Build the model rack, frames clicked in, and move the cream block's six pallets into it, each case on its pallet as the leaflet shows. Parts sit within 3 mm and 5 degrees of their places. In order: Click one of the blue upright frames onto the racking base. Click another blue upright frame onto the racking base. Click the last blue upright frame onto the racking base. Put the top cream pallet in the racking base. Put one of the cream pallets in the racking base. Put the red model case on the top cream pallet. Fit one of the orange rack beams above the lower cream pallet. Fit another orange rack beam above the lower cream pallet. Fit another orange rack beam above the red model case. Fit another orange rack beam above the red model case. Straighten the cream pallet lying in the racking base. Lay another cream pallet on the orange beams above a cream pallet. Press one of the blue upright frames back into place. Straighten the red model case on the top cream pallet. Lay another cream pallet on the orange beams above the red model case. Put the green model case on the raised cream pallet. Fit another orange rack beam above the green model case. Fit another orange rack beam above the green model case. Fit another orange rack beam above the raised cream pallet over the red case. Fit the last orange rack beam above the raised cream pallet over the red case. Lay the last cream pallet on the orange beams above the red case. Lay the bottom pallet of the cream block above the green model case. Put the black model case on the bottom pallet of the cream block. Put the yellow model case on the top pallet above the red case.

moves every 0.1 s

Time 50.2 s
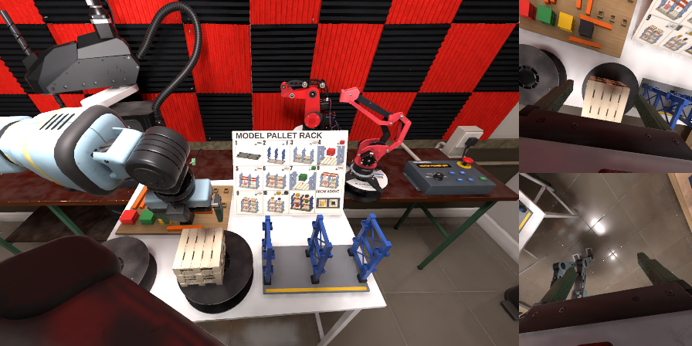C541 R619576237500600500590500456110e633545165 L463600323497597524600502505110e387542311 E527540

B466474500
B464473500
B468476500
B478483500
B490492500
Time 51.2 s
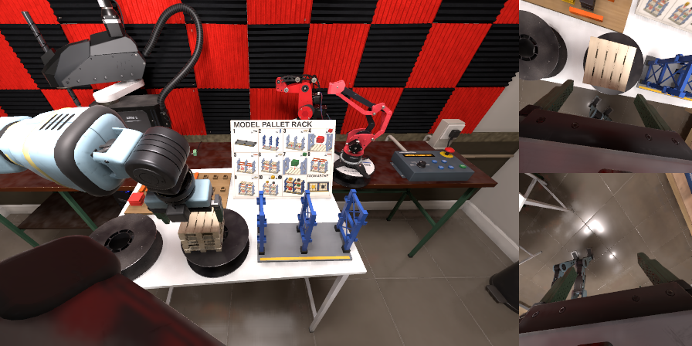C540 R619577238500600501590500456110e633546165 L463600323497597525600502505110e387543310 E527540

hold
hold
L500507501501500500500
L500513501502500499500
L500517501
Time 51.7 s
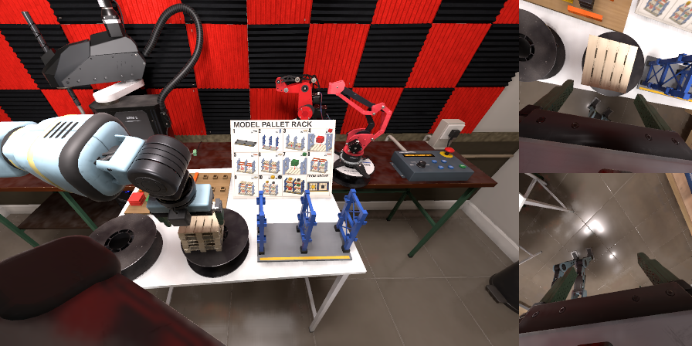C540 R619577238500600501590500456110e633546165 L463603323498596526600501505110e387544310 E527540

L499517501
L500513500
L500508500
L500504500
hold
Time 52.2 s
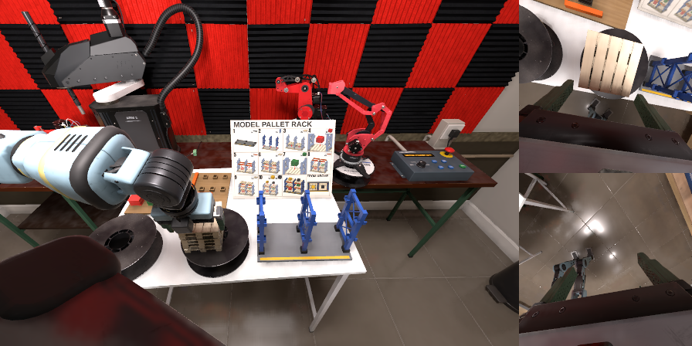C540 R619577238500600501590500456110e633546165 L463609323498596526600501505110e387546310 E527540

hold
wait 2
L500508500
L499515500501501500500
L499515500
L499511500
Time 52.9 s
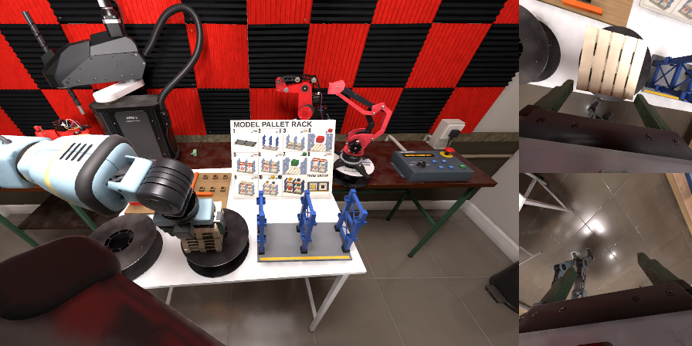C540 R619577238500600501590500456110e633546165 L463613323498596527600501504110e387548310 E527540

L500506500
hold
L500500500
L500500500500500500482
hold
hold
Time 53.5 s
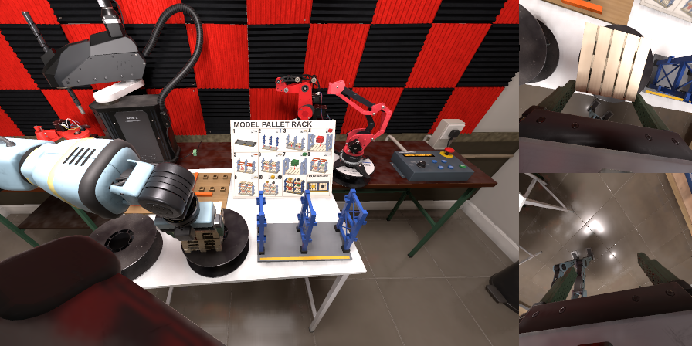C540 R619577238500600501590500456110e633546165 L463615323498596527600500504100e387548310 E527540

hold
hold
hold
L501489499500500500490
L504479498
L514475493e514487510
